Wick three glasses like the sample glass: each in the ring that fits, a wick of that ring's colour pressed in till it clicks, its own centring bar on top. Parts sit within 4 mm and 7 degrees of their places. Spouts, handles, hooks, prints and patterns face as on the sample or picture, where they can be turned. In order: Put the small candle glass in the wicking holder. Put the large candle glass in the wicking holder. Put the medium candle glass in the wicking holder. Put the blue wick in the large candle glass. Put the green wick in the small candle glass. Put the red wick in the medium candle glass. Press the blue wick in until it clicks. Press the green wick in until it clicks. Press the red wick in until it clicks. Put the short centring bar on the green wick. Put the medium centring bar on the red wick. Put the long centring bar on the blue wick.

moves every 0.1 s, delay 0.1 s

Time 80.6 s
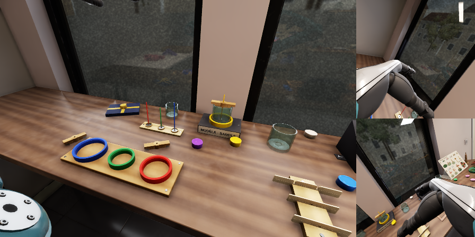C530 R562501265469547583594502534096t515488623i521606624m504606625e609511185 L473488338562530572574508433096t515512623i521394624m504394625e396505293 E544530

hold
R500498500 L500498500
R499494499e499498504 L499494499e498494497
R498488498e499494505 L498488498e497487495
R498483498e498490503 L498483498e496479493
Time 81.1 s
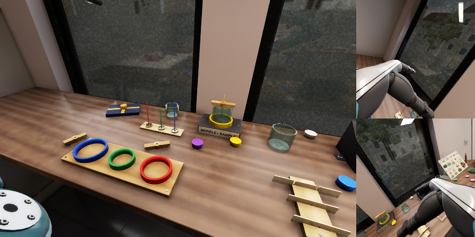C530 R562500265469547583594502534096t515488623i521606624m504606625e609512186 L473487338562530572574508433096t515512623i521394624m504394625e397506292 E544530

R499479499e496486501 L499479499e496475492
R500475500501500499500e495484502 L499475499501500499500e497473491
R500474500e495484502 L500475499e497473492
R500477500e495484500 L500477500500500500500e498473493
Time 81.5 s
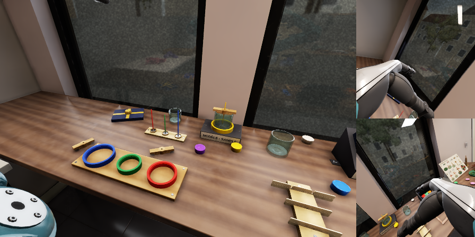C530 R565499268469547583594501534096t515488623i521606624m504606625e611515191 L475486340562529573574508433096t515512623i521394624m504394625e399504292 E544530

R500480500e496484499 L500479500e498474494
R500480500e496484499 L500480500e497475495
R500479500e496483499 L500479500e498475495
R500480500e496484498 L500480500e498476495
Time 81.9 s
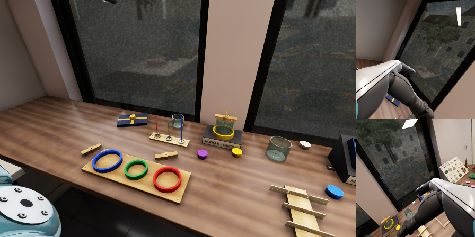C530 R568499272469547583594501534096t515488623i521606624m504606625e612517194 L479486344562530572574508433096t515512623i521394624m504394625e401502293 E544530

R500481500e496484498 L500481500e498477496
R500480500e496484499 L500480500e498476496
R500480500e496484499 L500480500e498475496
R500480500e496484499 L500480500e498475496
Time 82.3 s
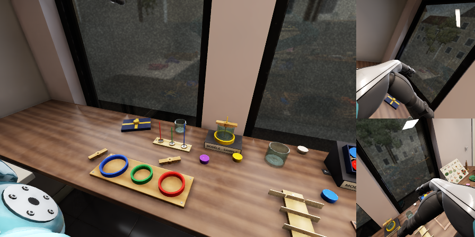C530 R571499274469547583594501534096t515488623i521606624m504606625e613519196 L481486347562530572574508433096t515512623i521394624m504394625e403501294 E544530

R501479500e496483499 L500480501e499475496
R501479501e496483500 L500479501e499475496
R500480501e496484500 L501480500e499475497
R500480501e496484500 L501480500e500475497
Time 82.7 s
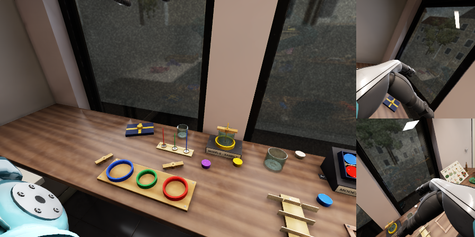C530 R574500278469547583594501534096t515488623i521606624m504606625e615522198 L484487350562530572574508433096t515512623i521394624m504394625e405499295 E544530

R501480500e496484500 L501479501e500475497
R501480500499500501500e496484501 L501479501e500476498
R501480501e496485502 L500480501e500477498
R501481501e496486503 L500481501e500477498
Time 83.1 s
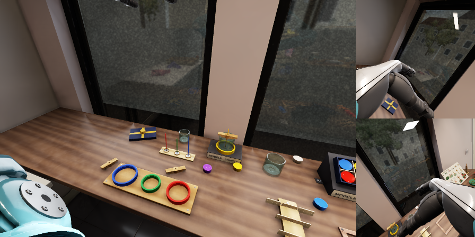C530 R577500280469547583594502534096t515488623i521606624m504606625e615524201 L487487353562530572574508433096t515512623i521394624m504394625e408497296 E544530

R501484501e497488502 L501484501e500478500
R500489501e498492502 L501489501e499481501
R501494501e499498504 L501495501499500501500e500489502
Re499501504
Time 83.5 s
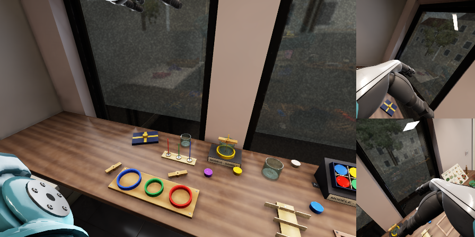C530 R579503283469547583594502534096t515488623i521606624m504606625e616527204 L489490355562530572574508433096t515512623i521394624m504394625e409497298 E544530

L501500500500500500500
hold
hold
hold
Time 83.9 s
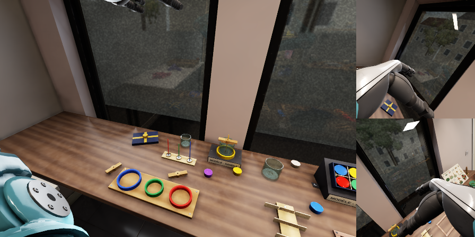C530 R579502283469547583594502534096t515488623i521606624m504606625e616528205 L490490355562530572574508433096t515512623i521394624m504394625e410496298 E544530

E494501
L500499501 E473505
E441511
E408518
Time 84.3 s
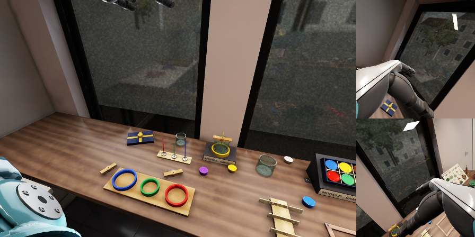C530 R576502288464547581592502540096t515488623i521606624m504606625e617528212 L482489354557530576578508438096t515512623i521394624m504394625e405495292 E541531

E382523
R500500500 E369525
E372525
E390521
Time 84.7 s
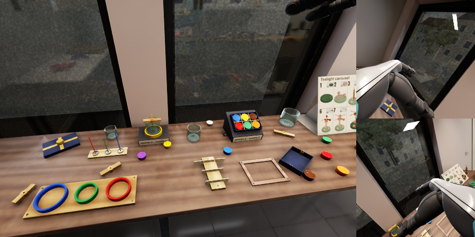C536 R537500316430547553561502579096t515488623i521606624m504606625e610525270 L423487329513530594598508483096t515512623i521394624m504394625e385493238 E512536

E420515
hold
hold
hold
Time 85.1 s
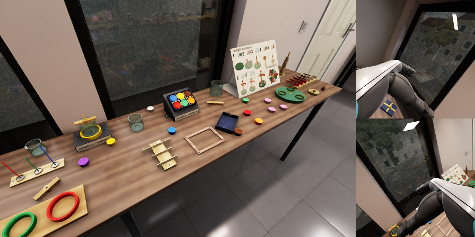C539 R506498323416547527532502595096t515488623i521606624m504606625e589524304 L393485298482530593598508517096t515512623i521394624m504394625e388492200 E493540

hold
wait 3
E505501
E524501
E555502
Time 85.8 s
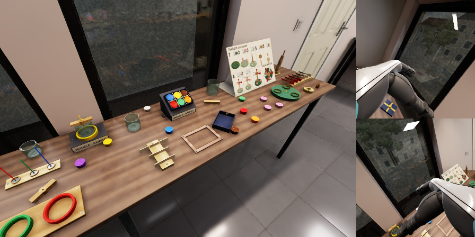C540 R505498323416547526531502595096t515488623i521606624m504606625e589524305 L393485297481530593598508518096t515512623i521394624m504394625e389492199 E492540

E588503
E616504
E632505
E634505
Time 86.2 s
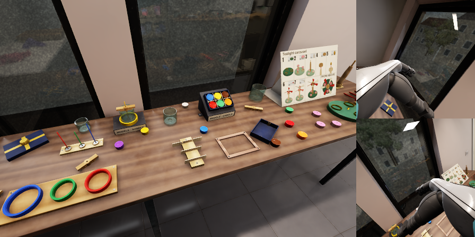C540 R535498318428547552559502580096t515488623i521606624m504606625e609523273 L420485328511530595599508486096t515512623i521394624m504394625e385491237 E511541

E622505
E596504
E561502
hold
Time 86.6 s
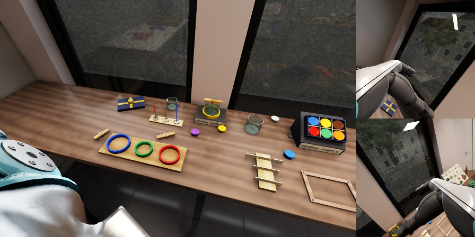C542 R577498288465547581592502538096t515488623i521606624m504606625e617523212 L484485356559530575577508437096t515512623i521394624m504394625e407491296 E542542

hold
hold
hold
hold
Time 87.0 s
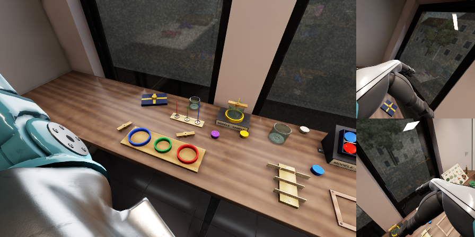C542 R583497280474547584596502528096t515488623i521606624m504606625e614523200 L498484358566530568570508429096t515512623i521394624m504394625e414491306 E548542

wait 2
L499500501
L498498504
L494496509500501499500
L490495515
L486494521500501499500e493518514
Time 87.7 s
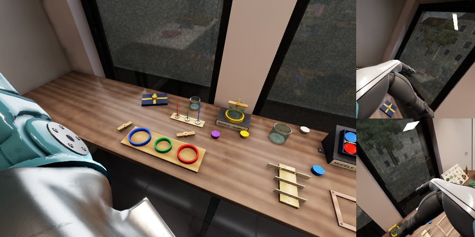C542 R583497280474547584596502528096t515488623i521606624m504606625e614523200 L496483360567530568569508428096t515512623i521394624m504394625e413493307 E548542

L483494527500500499500e493523518
L479497533499500499500e493528520
L476501540499500499500e494534522
L474506545499500500500e496538524
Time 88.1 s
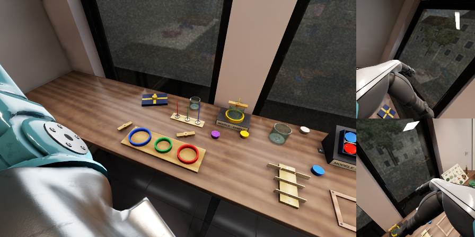C542 R583498280474547584596502528096t515488623i521606624m504606625e614523200 L488482373568530567569506428096t515512623i521394624m504394625e410502314 E548542

L473514550498499501500e499542525
L473523554497499502500e504546526
L477534556496499504500e509548526
L483544557495500507500
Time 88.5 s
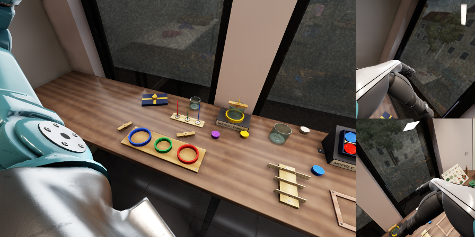C542 R583498280474547584596502528096t515488623i521606624m504606625e614523200 L477489395567534566569504427096t515512623i521394624m504394625e410520325 E548542

L490554555494501509500
L499562552493502511500e527551523
L509569548492503513500e533549520
L520573541492505515500e538546517
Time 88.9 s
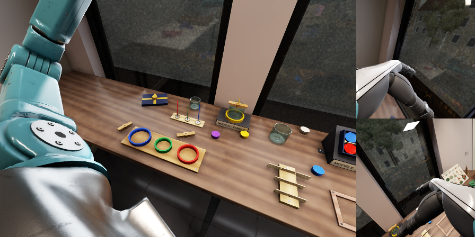C542 R583498280474547584596502528096t515488623i521606624m504606625e614523200 L473514417563550559566507425096t515512623i521394624m504394625e418542335 E548542

L530575533492507517500e542542514
L539574524493509518500e543537510
L545569516493511518500e544531507
L548564509494512518500e545527504
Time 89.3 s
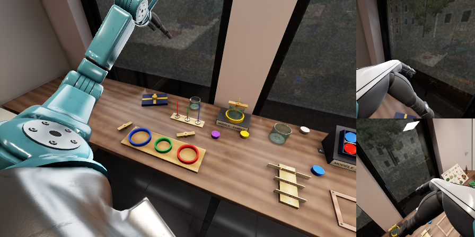C542 R583498280474547584596502528096t515488623i521606624m504606625e614523200 L487547430554571545553512416096t515512623i521394624m504394625e436560341 E548542

L550557503495513517500e544523501
L550549498496513516500e541518499
L546541494497512515500e537515497
L541533491498511513500e532511496
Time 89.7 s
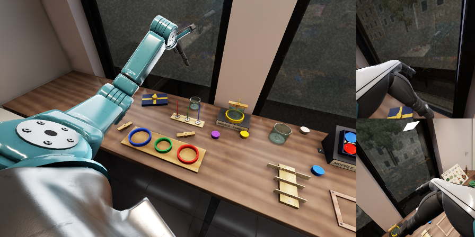C542 R583498280474547584596502528096t515488623i521606624m504606625e614523200 L507571430542586530533516407096t515512623i521394624m504394625e454570342 E548542

L535526491499510511500e526508496
L527519492500508509500e520506497
L519513494500506506500e514504497
L511507497500503503500
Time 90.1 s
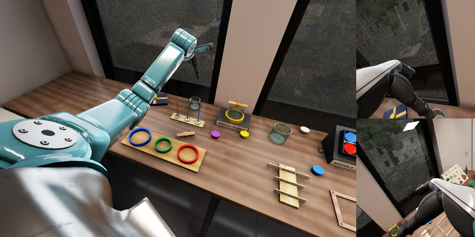C542 R583498280474547584596502528096t515488623i521606624m504606625e614523200 L521581426531592524517519403096t515512623i521394624m504394625e466573341 E548542

L504502499500501501500
hold
hold
hold
L500512499
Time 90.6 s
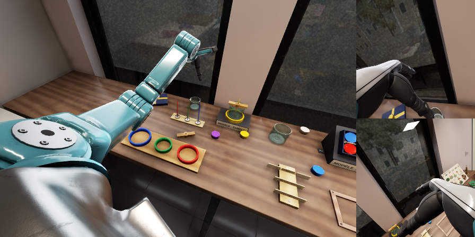C542 R583498280474547584596502528096t515488623i521606624m504606625e614523200 L523583426530593523515519403096t515512623i521394624m504394625e468574340 E548542

L500525499t500498501i500502501m500503500
L500538500t500492501i500508501m500508500
L500544501t500489501i500511501m500512500
L499548500t500488500i500512500m500512500
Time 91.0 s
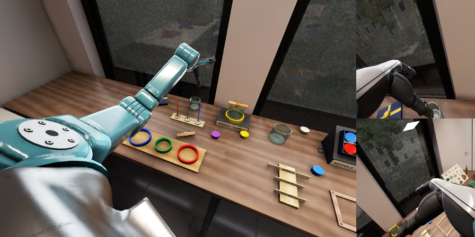C542 R583498280474547584596502528096t515488623i521606624m504606625e614523200 L523594426530593523515519403092t515507624i521400626m504399625e467578338 E548542

L500546500t500491501i500504501m500502500
L500539500t500499500i500501500m500501500
L500528500t500495500i500503500m500502500
L500515499t500483500i500511500m500507500
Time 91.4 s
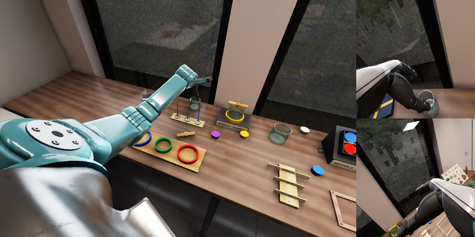C542 R583498280474547584596502528096t515488623i521606624m504606625e614523200 L523612426530593523515519403076t515498625i521407626m504406625e467584334 E548542

L500504500t499500500i500501500m500503500
Lt500505500
hold
L500500500
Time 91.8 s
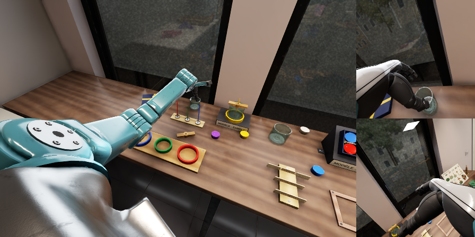C542 R583498280474547584596502528096t515488623i521606624m504606625e614523200 L523615426530592523515519403070t515495625i521410626m504410625e467585333 E548542

hold
hold
L500508500
L500516499t500499500i500501500m500503500
L501522499t500493500i500506500m500505500
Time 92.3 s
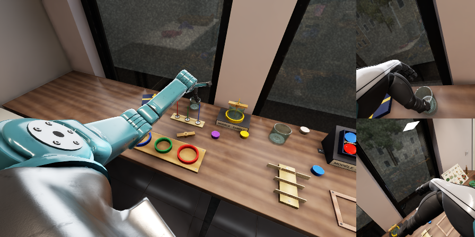C542 R583498280474547584596502528096t515488623i521606624m504606625e614523200 L523617426530592523515519403073t515497625i521409626m504410625e467585333 E548542

L500523500t500490500i500510500m500505500
L500521500m500505500
L500517500t500502500i500503500m500505500
L500510500t500501500m500501500
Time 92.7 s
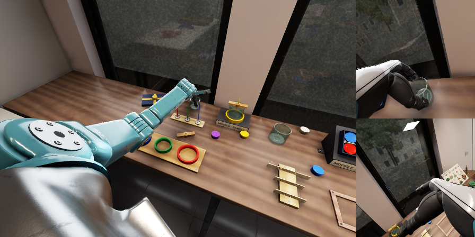C542 R583498280474547584596502528096t515488623i521606624m504606625e614523200 L523626426530593523515519403057t515489625i521419626m504416625e468587332 E548542

Lt500490499i500506499m500504499
Lt501478497i500513498m500506499
Lt500501500i500500499m500502500
Li500499500m500504501
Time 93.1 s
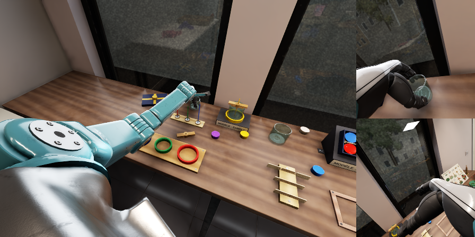C542 R583498280474547584596502528096t515488623i521606624m504606625e614523200 L523628426530593523515519403051t515486624i521420625m504421625e469588331 E548542

Lt501494500i500505500m500501501
Lt501481497i499512499m500504499
Lt502471495i499517498m500507498
Lt502472494i499518497m500508498
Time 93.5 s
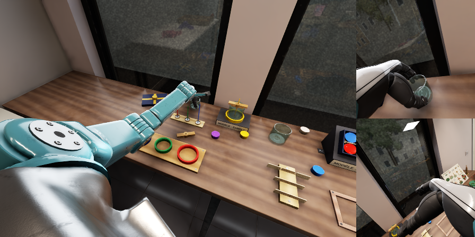C542 R583498280474547584596502528096t515488623i521606624m504606625e614523200 L523628426530592523515519403050t515486624i521420625m504422625e469588331 E548542

Li500520497m500509498
L500500500t502473494
hold
hold
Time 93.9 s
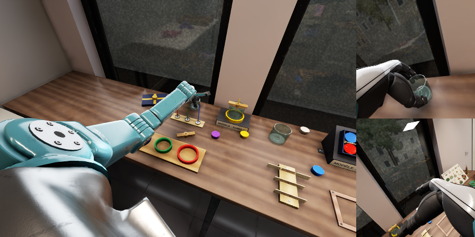C542 R583498280474547584596502528096t515488623i521606624m504606625e614523200 L523628426530592523515519403049t515485624i522420626m504422625e469588331 E548542

L500487500
L500475500
L500469500
L500472500
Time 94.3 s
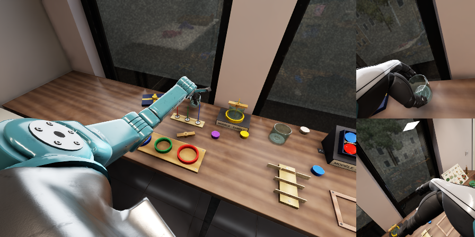C542 R583498280474547584596502528096t515488623i521606624m504606625e614523200 L523621426530592523515519403048t515485624i522421626m504423625e468587332 E548542

L500483500
L500494500
hold
hold
L500485500499503500500e494493506
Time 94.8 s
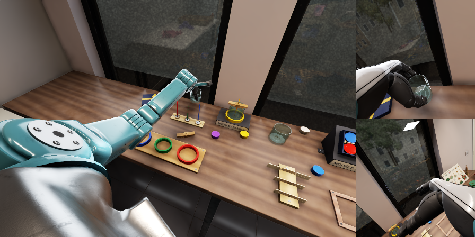C542 R583498280474547584596502528096t515488623i521606624m504606625e614523200 L523615426530592523515519403048t515485624i522421626m504423625e467586333 E548542

L500468500499505500500
L498454498499507500500
L495451492499509500500
L488460481499510500500
